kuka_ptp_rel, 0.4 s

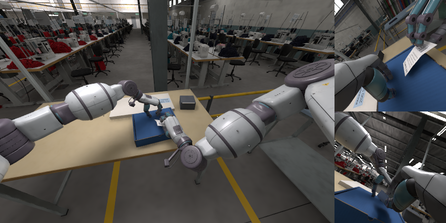R joints -57 136 43 136 148 89 -54, 643 -85 140, 78 20 -60, 60 6 80, 20, tips 21 38 153, 29 77 155, 6 78 154. L joints 103 30 -81 84 95 -53 -33, 801 -42 87, 6 -4 -100, -18 98 -5, 31, tips 21 -32 153, 30 -83 155, 6 -84 154. Torso joints 435. Base. Camera 219 -17 580, 76 -15 -63, -20 -98 0

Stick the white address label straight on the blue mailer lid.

R: PTP_REL {A1 0.46, A2 -0.58, A3 -0.23, A4 0.67, A5 -0.07, A6 -0.08, A7 -0.18}
R: GRIP(20.9)
R: SET_thumb({thumb_x 0.2, thumb_y -0.6, thumb_z 1.0})
L: GRIP(29.8)
L: SET_thumb({thumb_x -1.0, thumb_y -1.2, thumb_z -0.2})
